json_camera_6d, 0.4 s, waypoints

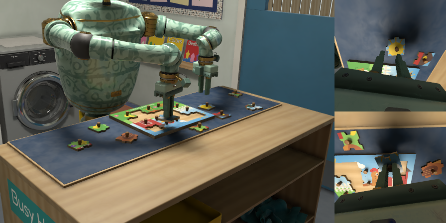R 3 6 1399, -3 94 34, -57 27 -78, 12. L 159 -89 1681, -2 94 34, 61 28 -74, 29. Base. Camera 560, 3 -94 -34
{"right": {"position": [0.003, 0.006, 1.399], "rotation": [0.821, 0.214, -0.529, -0.570, 0.265, -0.778], "gripper": 0.012}, "left": {"position": [0.159, -0.089, 1.681], "rotation": [0.789, -0.188, 0.585, 0.614, 0.279, -0.739], "gripper": 0.029}, "base": [0.000, 0.000, 0.000]}

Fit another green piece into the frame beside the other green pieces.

{"right": {"position": [0.041, -0.014, 1.456], "rotation": [1.000, 0.018, 0.022, 0.015, 0.339, -0.941], "gripper": 0.000}, "left": {"position": [0.246, -0.118, 1.771], "rotation": [0.791, -0.190, 0.582, 0.612, 0.280, -0.740], "gripper": 0.029}, "base": [0.000, 0.000, 0.000]}
